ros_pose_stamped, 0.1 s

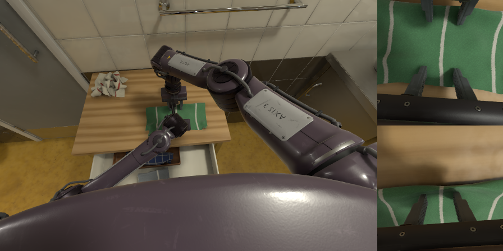R 571 9 143, -7 0 -100, 0 -100 0, 44. L 466 10 143, 47 0 -88, 0 -100 0, 44. Base. Camera 120 -6 785, 47 -5 -88, -11 -99 0
right_pose: {position: {x: 0.5709, y: 0.0091, z: 0.1434}, orientation: {x: -0.999, y: -0.001, z: 0.033, w: 0.002}}
right_gripper: {position: 0.0439}
left_pose: {position: {x: 0.4665, y: 0.0103, z: 0.1429}, orientation: {x: -0.971, y: -0.001, z: -0.240, w: 0.001}}
left_gripper: {position: 0.0445}
base: {forward: 0.0000, left: 0.0000, turn_left: 0.000}

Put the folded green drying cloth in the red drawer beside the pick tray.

right_pose: {position: {x: 0.5704, y: 0.0091, z: 0.1414}, orientation: {x: -0.999, y: -0.001, z: 0.033, w: 0.002}}
left_pose: {position: {x: 0.4682, y: 0.0102, z: 0.1399}, orientation: {x: -0.971, y: -0.001, z: -0.240, w: 0.001}}
